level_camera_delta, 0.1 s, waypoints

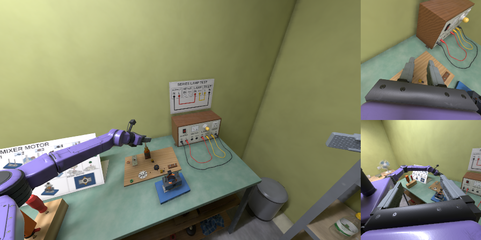R 265 145 129, -91 7 41, 41 -1 91, 94. L -211 491 618, 44 57 69, 84 -1 -54, 34. Base. Camera 1510, 0 50 87, 100 0 0

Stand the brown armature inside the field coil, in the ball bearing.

R500501500500500500500 L477503528501490501500 B500500500
